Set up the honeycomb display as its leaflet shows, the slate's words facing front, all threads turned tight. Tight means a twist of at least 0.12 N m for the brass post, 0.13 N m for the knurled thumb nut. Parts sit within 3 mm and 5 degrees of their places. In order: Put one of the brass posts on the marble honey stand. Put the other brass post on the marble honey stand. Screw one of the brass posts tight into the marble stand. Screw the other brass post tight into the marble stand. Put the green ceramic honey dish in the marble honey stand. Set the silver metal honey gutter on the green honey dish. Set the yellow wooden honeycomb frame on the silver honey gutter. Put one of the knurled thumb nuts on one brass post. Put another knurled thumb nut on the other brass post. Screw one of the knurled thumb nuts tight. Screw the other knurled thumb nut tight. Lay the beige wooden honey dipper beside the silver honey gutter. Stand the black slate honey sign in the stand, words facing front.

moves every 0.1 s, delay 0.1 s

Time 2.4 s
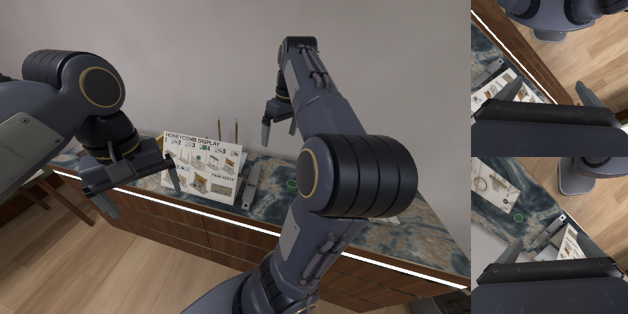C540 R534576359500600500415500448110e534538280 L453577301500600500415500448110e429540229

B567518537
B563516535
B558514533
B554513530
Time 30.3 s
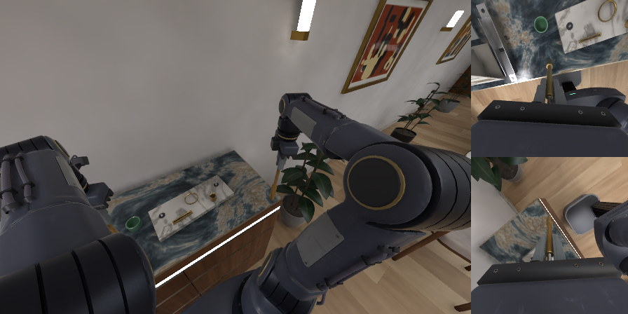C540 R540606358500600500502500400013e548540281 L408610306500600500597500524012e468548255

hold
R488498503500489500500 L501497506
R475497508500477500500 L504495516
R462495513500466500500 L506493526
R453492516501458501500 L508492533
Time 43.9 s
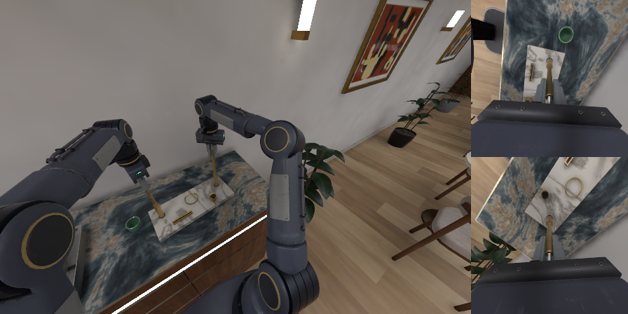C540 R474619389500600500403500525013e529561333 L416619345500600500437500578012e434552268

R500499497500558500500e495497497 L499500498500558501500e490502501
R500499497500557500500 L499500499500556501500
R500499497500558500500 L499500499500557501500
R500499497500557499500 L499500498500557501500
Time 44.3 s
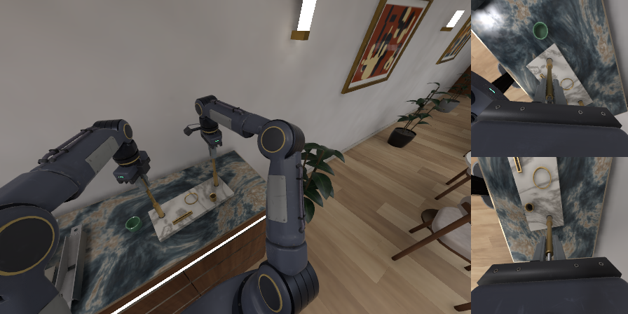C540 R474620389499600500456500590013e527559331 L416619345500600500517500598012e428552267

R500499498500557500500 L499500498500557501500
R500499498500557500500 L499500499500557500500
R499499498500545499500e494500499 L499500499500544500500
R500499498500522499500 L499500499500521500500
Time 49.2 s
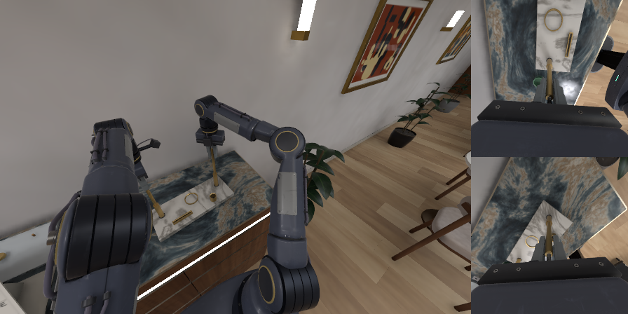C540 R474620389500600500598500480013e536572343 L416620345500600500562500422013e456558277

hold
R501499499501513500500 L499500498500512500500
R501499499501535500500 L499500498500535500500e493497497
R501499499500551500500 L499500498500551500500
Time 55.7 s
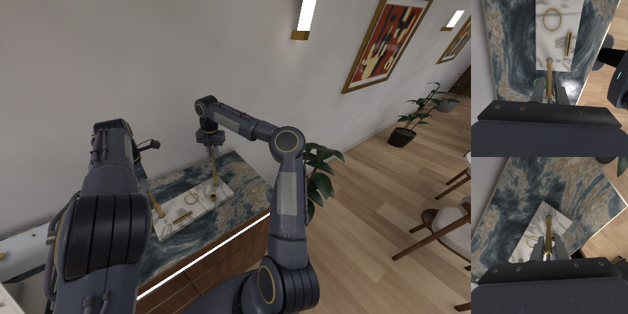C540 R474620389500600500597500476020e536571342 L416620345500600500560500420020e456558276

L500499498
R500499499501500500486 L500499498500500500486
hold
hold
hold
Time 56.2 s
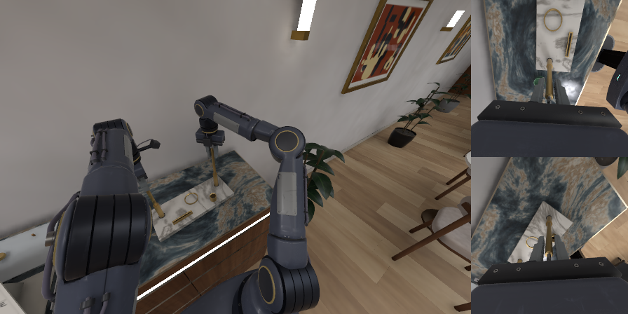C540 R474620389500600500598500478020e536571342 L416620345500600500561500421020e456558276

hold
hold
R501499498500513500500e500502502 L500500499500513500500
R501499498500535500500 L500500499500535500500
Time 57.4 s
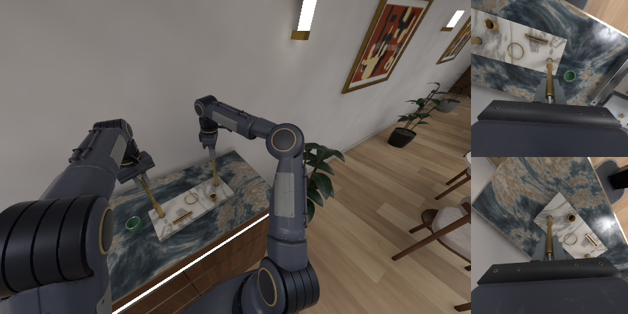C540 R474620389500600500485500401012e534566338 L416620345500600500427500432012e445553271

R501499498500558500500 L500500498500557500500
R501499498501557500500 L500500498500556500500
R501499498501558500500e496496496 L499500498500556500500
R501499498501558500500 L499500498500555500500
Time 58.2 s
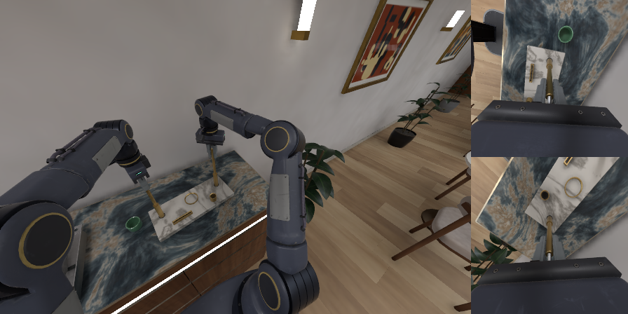C540 R474620389500600500404500527012e529561333 L416620345500600500439500579012e433552268

R501500498500558500500e494497496 L499500498500557501500
R501499498500558499500 L499500498500557500500
R501499498500557499500 L499500498500556500500
R501499498500558499500 L499500498500556501500
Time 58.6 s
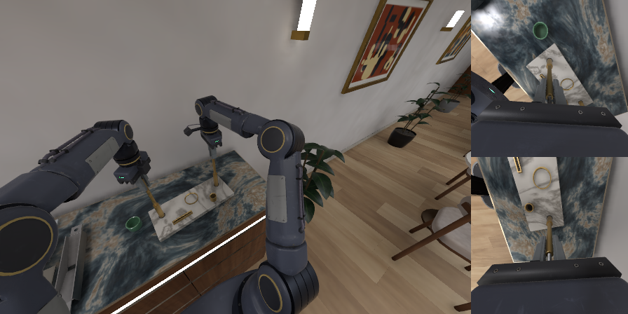C540 R474620389499600500456500590012e527559331 L416620345500600500517500598012e428552267

R501499498500558499500e494497497 L499500498500556501500e491502501
R501499498500558499500 L499500499500557500500
R501499498500545499500 L499500499500545500500
R500499498500522499500 L499500499500521500500
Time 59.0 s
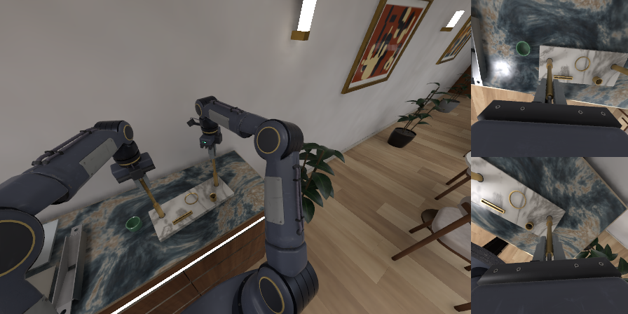C540 R474620389499600500539500592012e525557329 L416620345500600500585500553012e423553267

hold
hold
R501499498500500500510 L499500499500500500510
R501499498500500500508 L499500499500500500508
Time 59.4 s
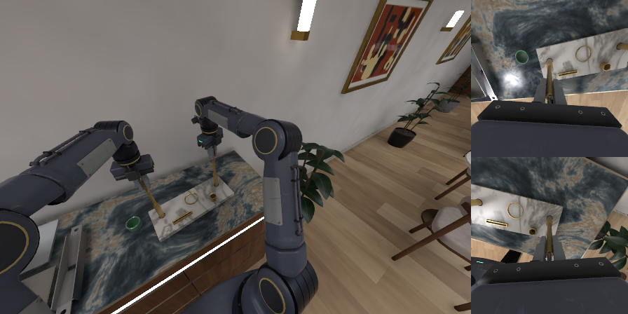C540 R474620389500600500556500583012e524557328 L416620345500600500593500536012e422554267

hold
hold
L500499499500499500500
hold
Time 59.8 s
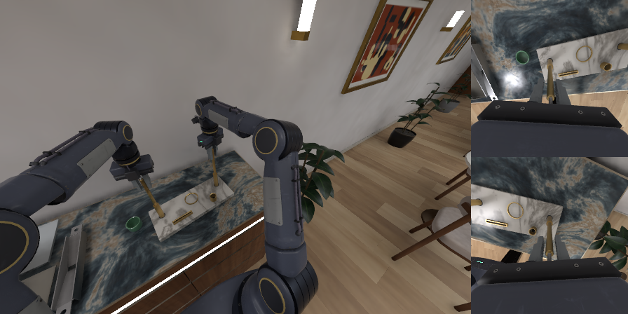C540 R474620389500600500556500583022e524556328 L416620345500600500594500535022e422554267

R500500498500496500500 L501499498500496500500
R499500499500477499500 L501500498500478500500
R499499499500457499500 L501499498501458500500
R500499499500447500500 L501499498501448500500
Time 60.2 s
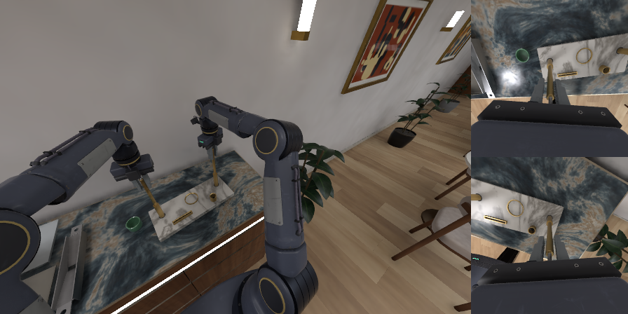C540 R474620389500600500545500589020e524557329 L416620345500600500588500548020e422553267

R501499499500446501500 L500499498500446500500e514499504
R500499499500447500500 L500500499500447500500
R500499499500446500500e506507508 L501499499500447500500
R500499498500446500500 L500499499500446500500
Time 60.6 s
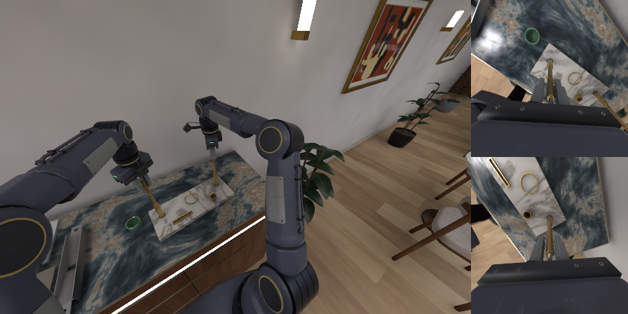C540 R474620389500600500478500597020e526558330 L416620344500600500538500592020e428552267

R500499498500445500500 L500500499500446500500
R500499498500445500500 L500500499500446500500
R500499499500445500500 L500499498500446500500
R500500499500445500500e505508508 L500499498500446500500e515501505
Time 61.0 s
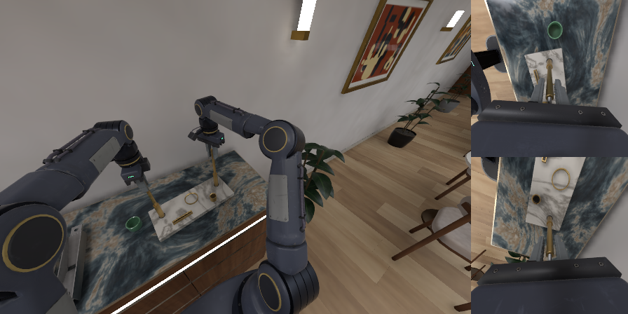C540 R474620389500600500410500543020e529560333 L416620345500600500453500588020e432552268

R500500499500445500500 L500500498500446500500
R501500499500446500500 L500500499500446500500
R500499498500445500500 L500499499500446500500
R499499498501446500500 L500499498500446500500
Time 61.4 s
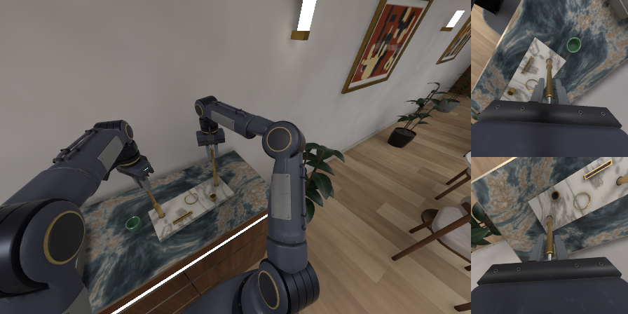C540 R474620389500600500403500474020e531563335 L416620344500600500407500537020e438552269

R499499498500445500500e504508508 L500499498500446500500e515503506
R500499499500446499500 L500500498500447500500
R500499499500445500500 L500499499500446500500
R500499498500446500500 L500500499500446500500
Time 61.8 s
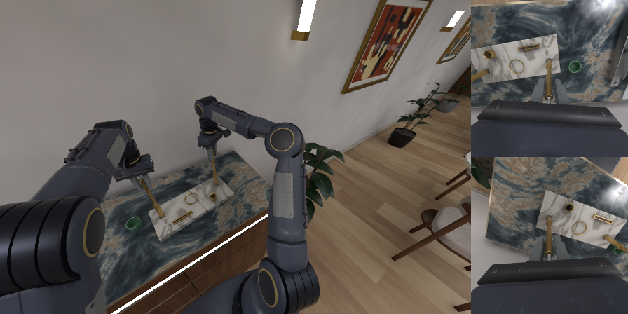C540 R474620389500600500460500408020e533565338 L416620344500600500413500451020e444553271

R500499498500445500500e504509507 L499499498501445500500
R500499498501445500500 L500499498501446500500
R500499499500445500500 L500499498500446500500e515508508
R500499498500445500500 L500500498500446500500
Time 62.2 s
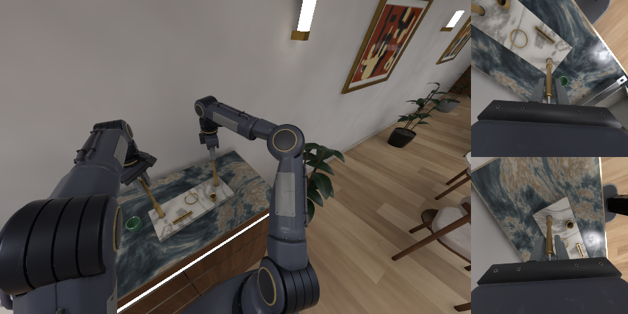C540 R474620389500600500538500407020e535568340 L416620344500600500473500404020e449554273

R500500499500445500500 L500500499500446500500
R500499498501446500500e503509507 L500499498500447500500
R500499498500450500500 L499499499500450500500
R500499498500468500500 L499500499500468500500
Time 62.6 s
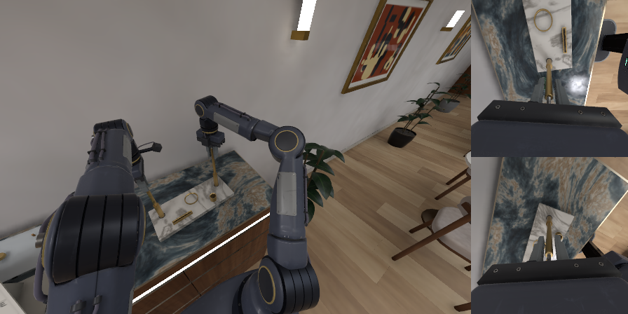C540 R474620389500600500593500464020e536571342 L416620344500600500551500414020e455557276

R499499499500488500500
hold
L500499498
R500499498500501500480 L500499498501500500480
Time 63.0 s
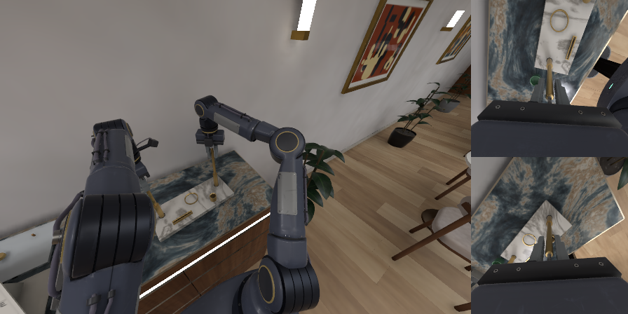C540 R474620389500600500600500492020e536572343 L416620344500600500573500432020e456559277

hold
hold
hold
hold
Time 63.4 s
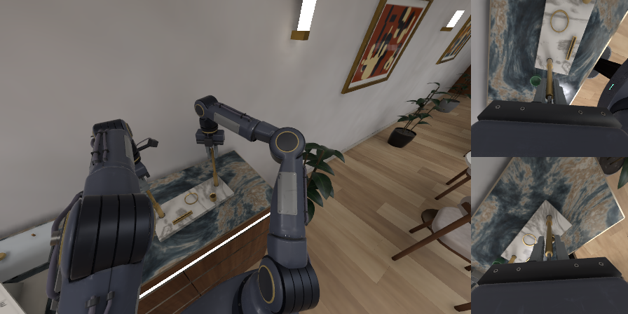C540 R474620389500600500600500491015e536572343 L416620344500600500573500432013e457558277

hold
R500499499501503500500 L500500498500504500500
R500500499501523500500 L500500498500523500500e497500501
R500500499501544500500 L500500498500543500500
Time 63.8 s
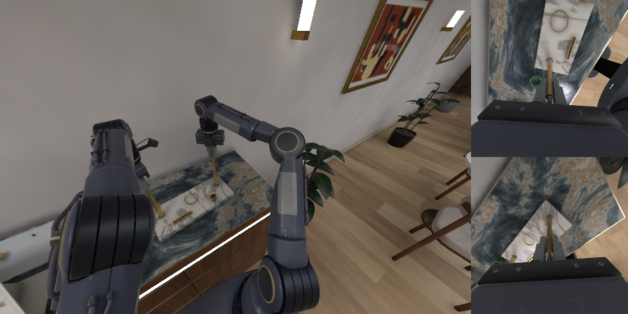C540 R474620389500600500599500490013e536572343 L416620344500600500571500430013e456558277

R500500499501554500500 L500500498500553500500
R500500499500555500500 L500500498500555500500
R500500499500555500500e496495496 L500500498500555500500
R501500498500556500500 L500500498500555500500
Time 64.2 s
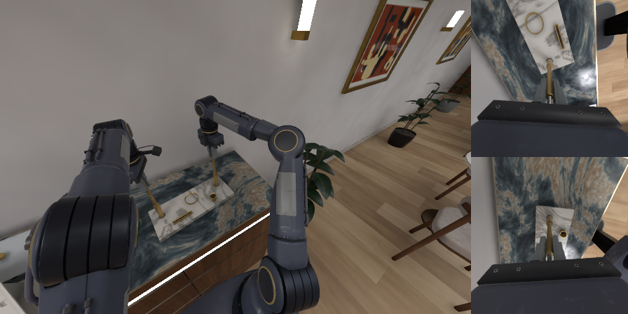C540 R474620389500600500568500427013e535569341 L416620345500600500509500400013e452556274

R501500498500556500500 L500500498500555500500
R501500498500556499500e495496497 L500500497500556500500e488497496
R501500498500556499500 L500500497500556500500
R501499498500556500500 L500500497500556500500
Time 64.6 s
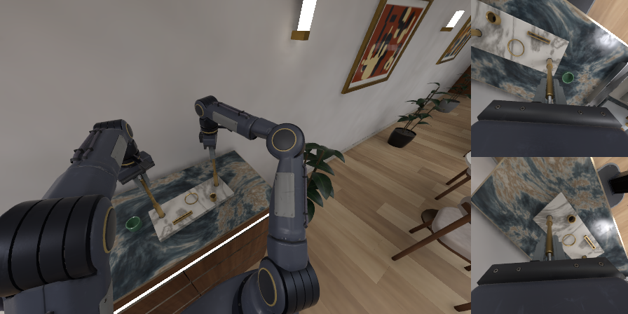C540 R474620389500600500502500400013e534566338 L416620345500600500442500419013e446554272

R501500498500556500500 L500500497500555500500
R501500498500557500500 L500500497500556500500
R501500498500555500500e494497497 L500500497500555500500
R501500498500555500500 L499500497500555500500
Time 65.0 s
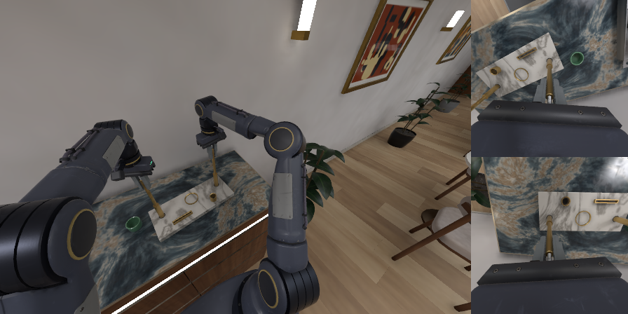C540 R474620389500600500421500439013e532563336 L416620345500600500400500498013e440552270

R500499497500557500500 L499500497500556500500e488500498
R500499497500555500500 L499500497500554500500
R500499497500555500500 L499500497500555500500
R500499497500557500500 L499500497500556500500
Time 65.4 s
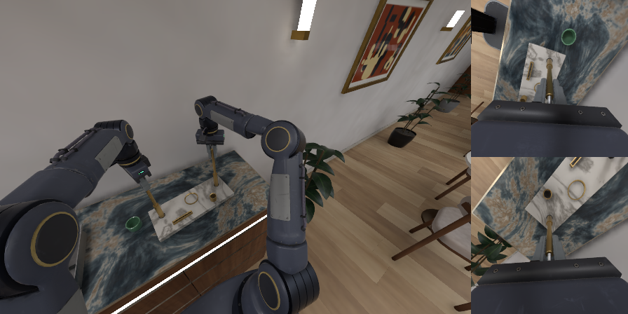C540 R474620389500600500401500515013e530561333 L416620345500600500429500570013e435552268

R500499498500556500500e495498498 L499500497500555500500
R500499498500557500500 L499500497500556500500
R500499498500557500500 L499500498500556500500
R500499498500556500500 L499500498500556500500e490503500
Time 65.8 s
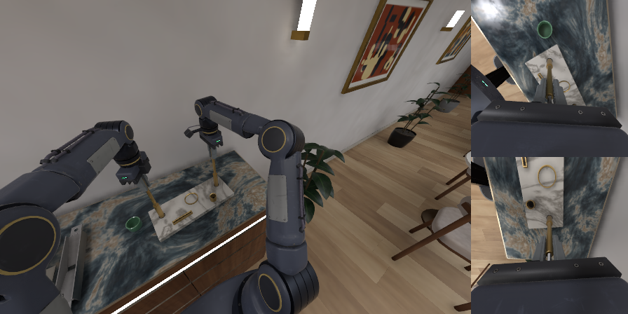C540 R474620389500600500445500583013e527559331 L416620345500600500503500600012e429552267

R500499498500557500500 L499500497500557500500
R500500498500554500500 L499500498500554500500
R499500498500538500500 L499500498500537500500
R499499498500520500500 L499500498500520500500
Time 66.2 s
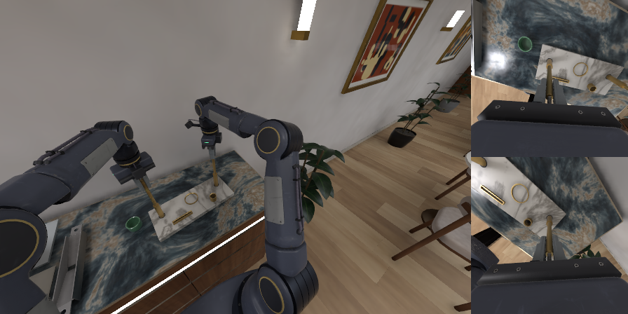C540 R474620389500600500521500598013e525557329 L416620345500600500574500567013e424553267

R500499498500508500500
hold
L500500498500501500500
hold
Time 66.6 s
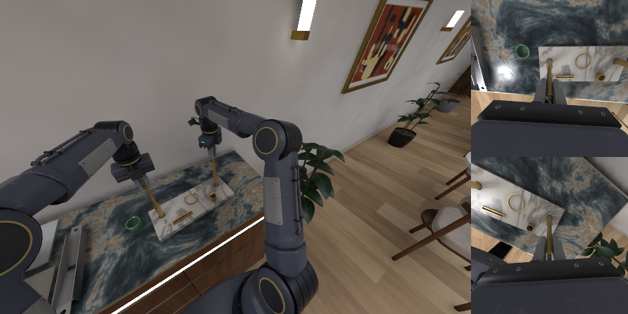C540 R474620389500600500538500592013e524557328 L416620345500600500584500554012e423553266

R500499498500501500522 L500500498500501500540
L500500498500500500540
L500500498500500500540
L499500498500500500540
L499500498500500500540
L500499499500500500540
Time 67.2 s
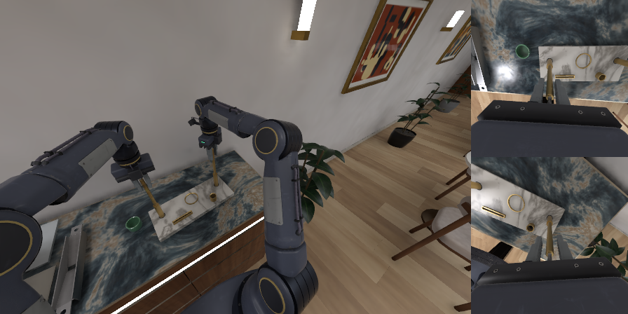C540 R474620389500600500539500592034e524557329 L416620344500600500585500553028e423553266

R500500499 L501499499500500500540
L501499499500500500538
L500499498
hold
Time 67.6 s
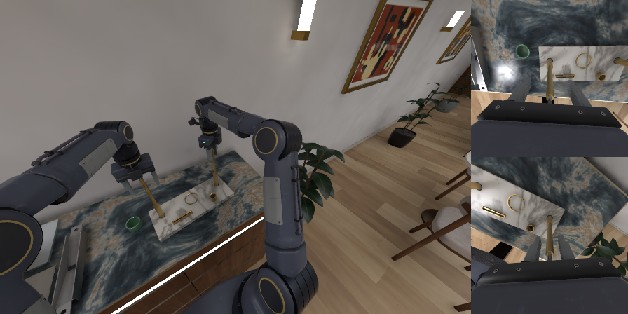C540 R474620389500600500539500592035e524557329 L416620345500600500585500553081e423553267

R500497498 L500497498
R500488498 L500487499
R500476499 L500474499
R500464499 L500462499
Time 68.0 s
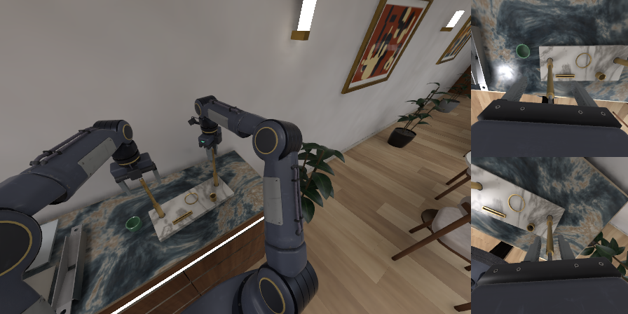C540 R474619389500600500539500592035e524557328 L416618344500600500584500553090e423553266

R500460498500498500500 L498458499500498500500
R501464497500489500500 L485468501500487500500
R503471497500478500500 L471485502500476500500
R506480495500468500500e505501502 L463513501500472500500
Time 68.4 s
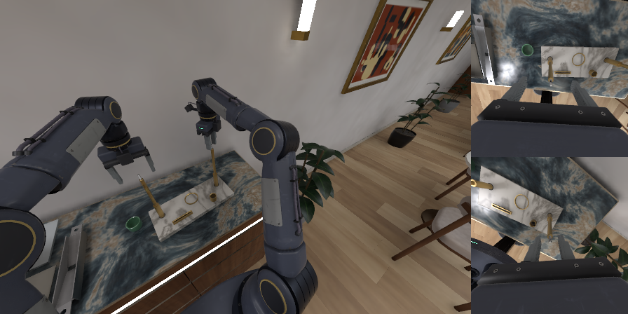C540 R474605389500600500537500593035e522556327 L415604345500600500583500556090e424554267

R509488491500461499500e511499500 L464538498500474500500
R514491487500457500500 L469552494500478500500
R517493484500456500500 L475555491500483500500e492503500
R519495481500457500500 L480556489501485501500
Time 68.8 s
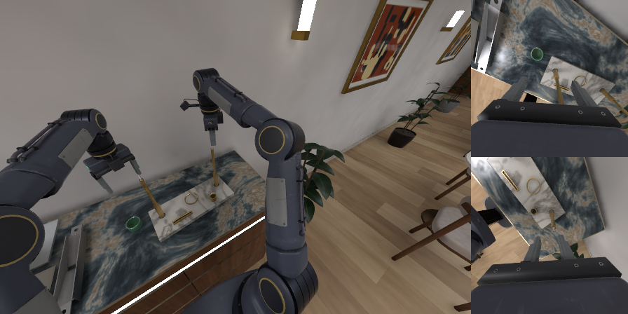C540 R478597386500600500480500598035e527555326 L399616345500600500553500585090e419556269

R521497480500457500500 L483558489501486501500
R523499478500457500500 L485559488500488500500
R523500478500457500500 L488558488500489500500
R523501477500456500500 L490554488500490500500
